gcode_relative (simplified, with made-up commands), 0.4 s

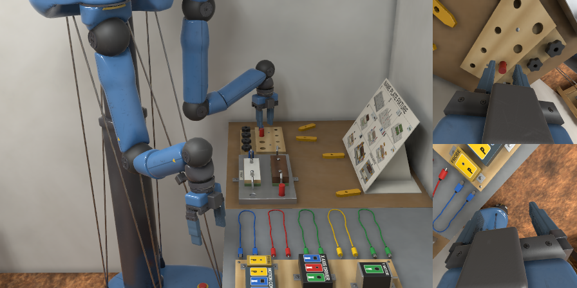R 475 -329 139, 13 -4 -99, -4 -100 3, 94. L 203 462 87, 1 -1 -100, -47 -88 0, 38. Base. Camera 1168 -1279 964, -51 74 -44, 83 56 -3

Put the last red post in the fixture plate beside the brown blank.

T2 G91 G1 X-15.2 Y9.3 Z-2.3
